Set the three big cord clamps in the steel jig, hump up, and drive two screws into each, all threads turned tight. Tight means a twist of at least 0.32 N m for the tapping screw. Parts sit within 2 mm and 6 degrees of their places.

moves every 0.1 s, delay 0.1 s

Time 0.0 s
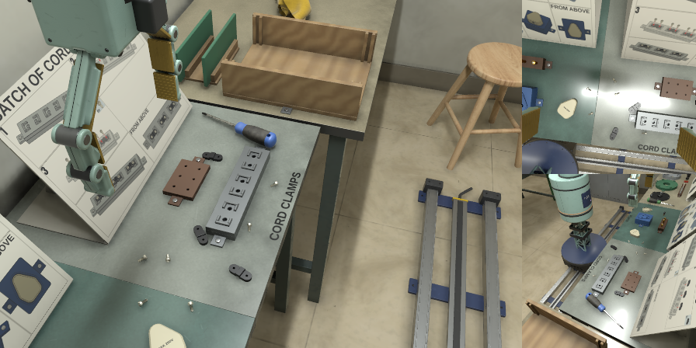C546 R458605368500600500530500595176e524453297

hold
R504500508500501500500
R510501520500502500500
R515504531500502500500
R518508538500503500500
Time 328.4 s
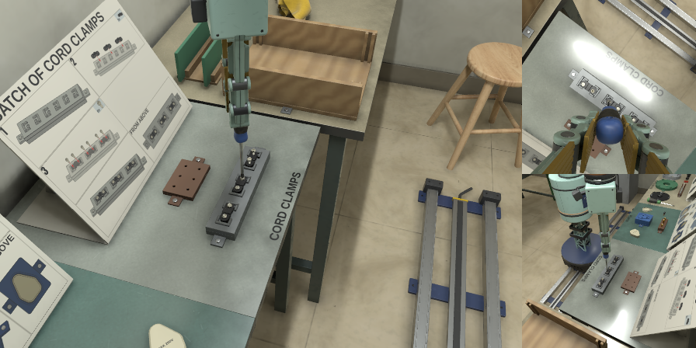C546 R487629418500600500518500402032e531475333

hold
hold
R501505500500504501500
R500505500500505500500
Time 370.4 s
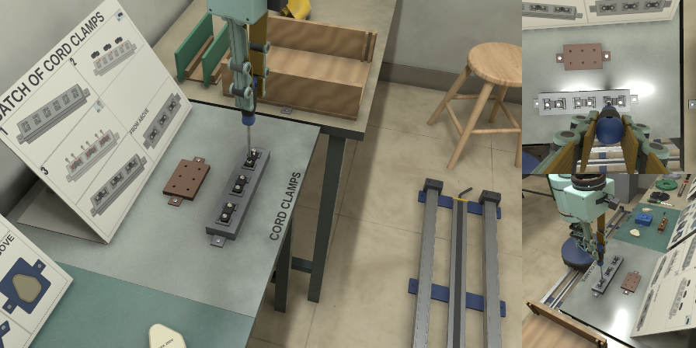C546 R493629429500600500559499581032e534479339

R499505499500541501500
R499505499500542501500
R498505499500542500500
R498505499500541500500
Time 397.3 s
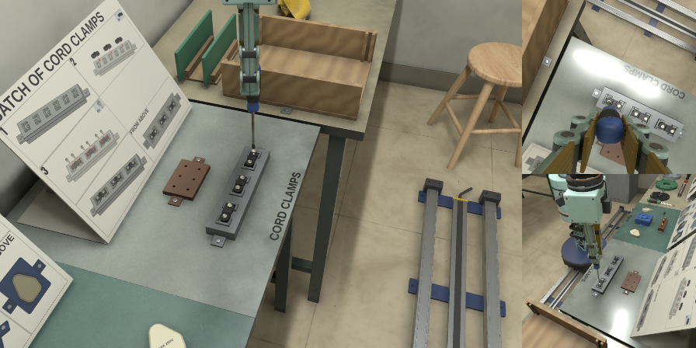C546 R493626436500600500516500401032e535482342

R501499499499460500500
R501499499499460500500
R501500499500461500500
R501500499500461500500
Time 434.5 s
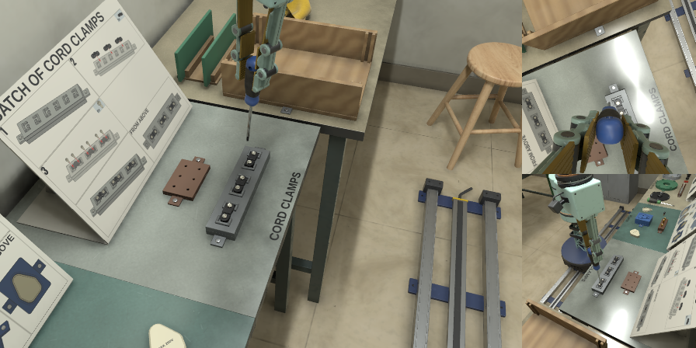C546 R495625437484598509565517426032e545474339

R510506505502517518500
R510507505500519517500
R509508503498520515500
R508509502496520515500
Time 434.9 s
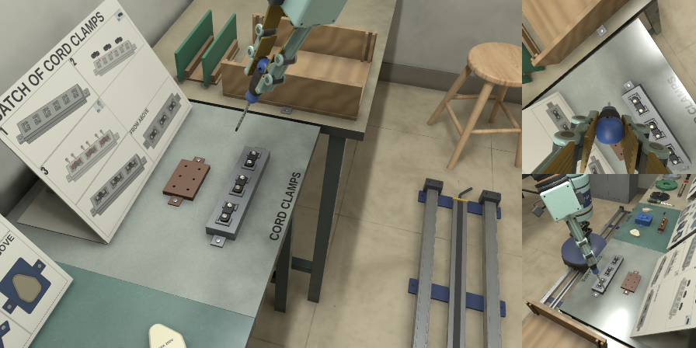C546 R499628439463591519537533413032e555472339

R508509502495520516500
R508509503494520516500
R507510503493520517500
R506512502493519518500
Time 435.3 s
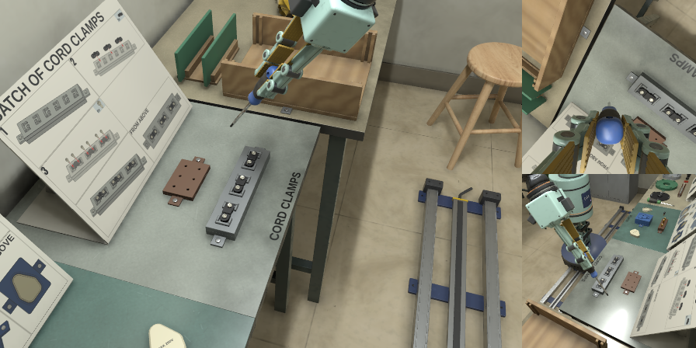C546 R502631440451584525506532405032e561473342

R507514503493518519500
R507516504493517521500
R507519505493515522500
R506522507495512523500
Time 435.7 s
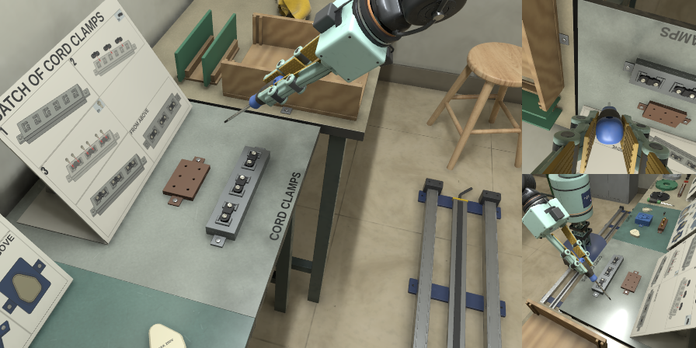C546 R505638442436569533468515407032e570482352

R504524508498509523500
R502527510500506523500
R500528510502504522500
R498528511504502521500
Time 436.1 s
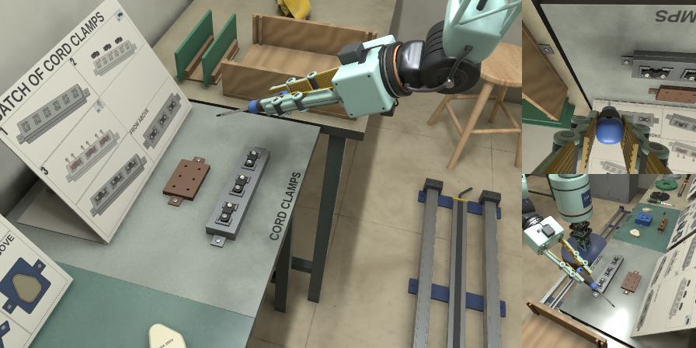C546 R506649446421547540454499411032e577504369

R496527511507501519500
R493528513508501516500
R491528515509500515500
R490526514509500513500
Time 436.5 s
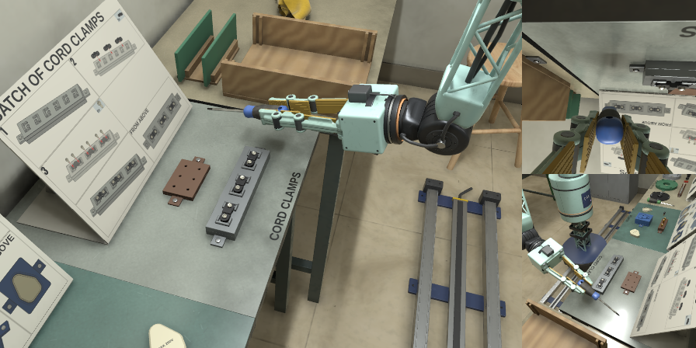C546 R504660452413522544454496411032e579532383

R492522511509500510500
R493515506506501506500
R496507502503501503500
hold
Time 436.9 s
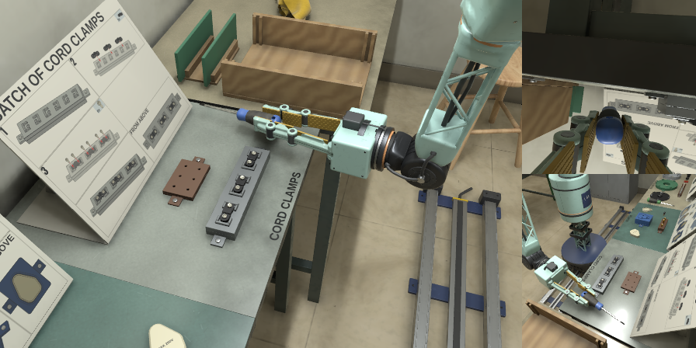C546 R502668456411506545455500411032e578549388

hold
hold
hold
R500507500
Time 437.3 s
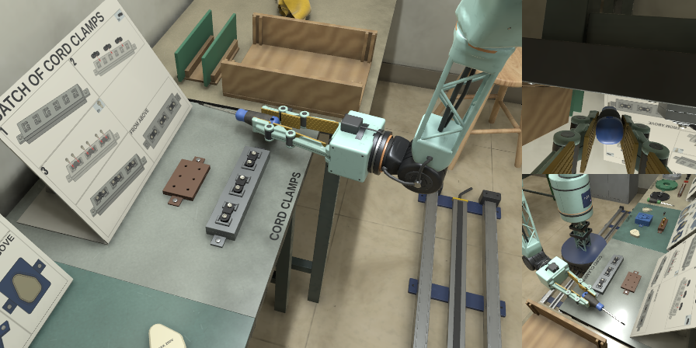C546 R501669456411506546454500411032e578549388

R500514500
R500515500
R500512500
R500509500
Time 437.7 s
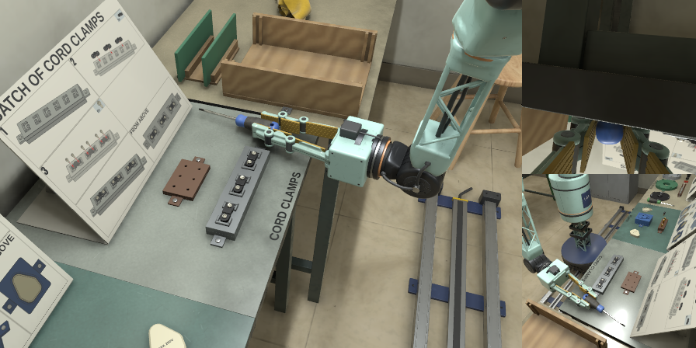C546 R501674456411505545455500411032e578555389

R500507500
hold
hold
hold
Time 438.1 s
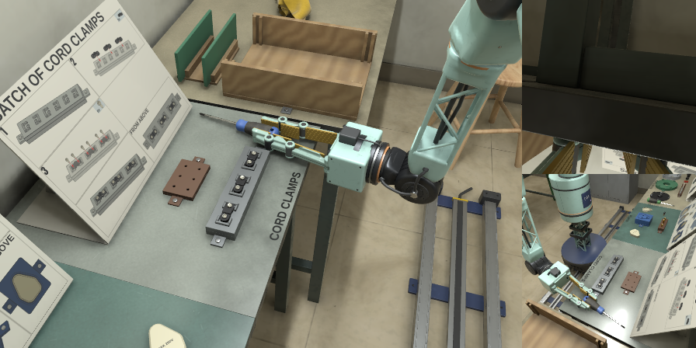C546 R501676456411506546454500411032e578557389

R500500500500500500510
R500500500500500500507
hold
hold
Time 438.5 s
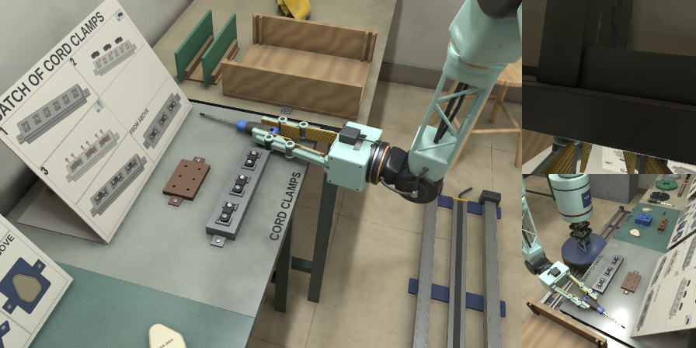C546 R501676456411506546454500411041e578556389

hold
hold
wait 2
R500488500
R500475500
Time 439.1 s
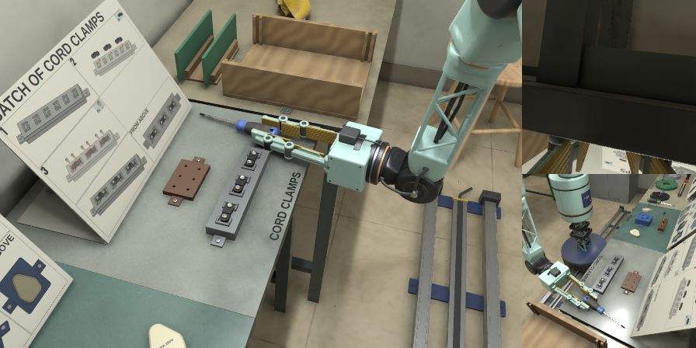C546 R501674456411506546454500411039e578555389

R501463498
R504458498
R508454496
R512456494
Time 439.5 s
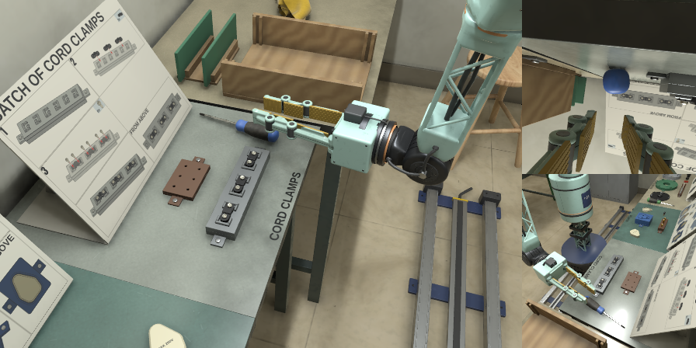C546 R503659455412506547453500412039e578543386

R514464493
R513475494
R508488497
hold
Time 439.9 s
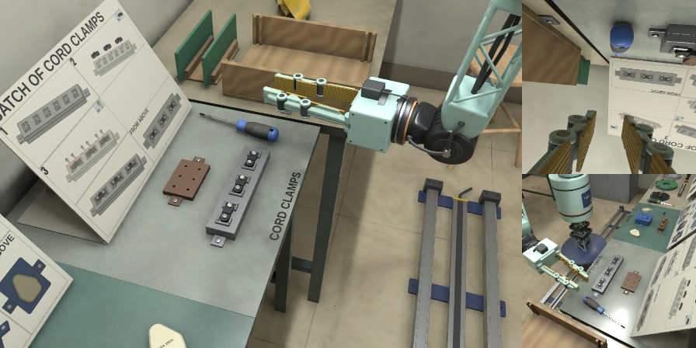C546 R508645452412507546454500411039e584526380

hold
R499500500
hold
hold
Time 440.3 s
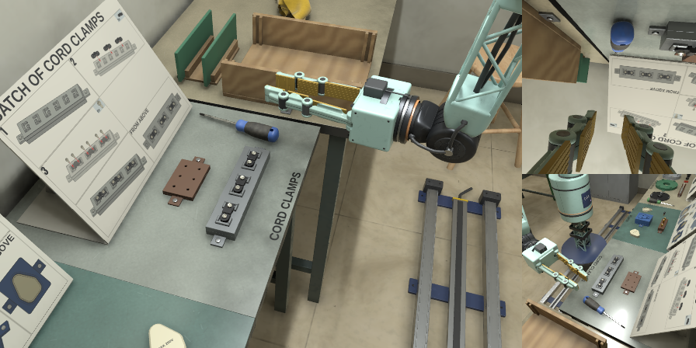C546 R508645452411506546454500411039e584527380

hold
hold
hold
hold
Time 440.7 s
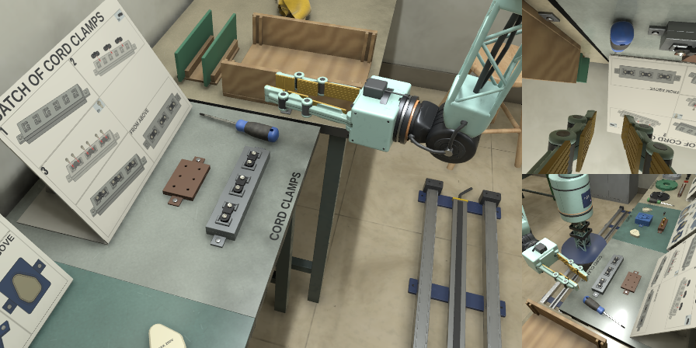C546 R508645452411506546454500411039e584527381

hold
hold
hold
hold
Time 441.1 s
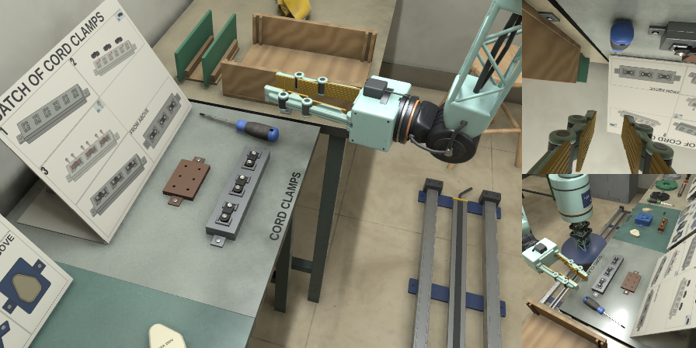C546 R508645452411506546454500411039e584527381

done
